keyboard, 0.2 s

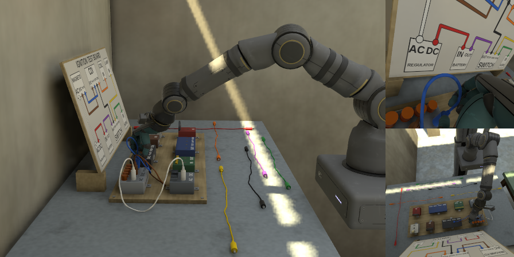R -150 391 1155, -19 97 -13, -56 1 83, 9, tips 14 24 90, 15 55 92, 5 36 62. Base. Camera 470, 0 26 97, 100 -1 0

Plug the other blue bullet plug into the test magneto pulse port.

> x5 thumb 1 5 0 index 0 -5 0
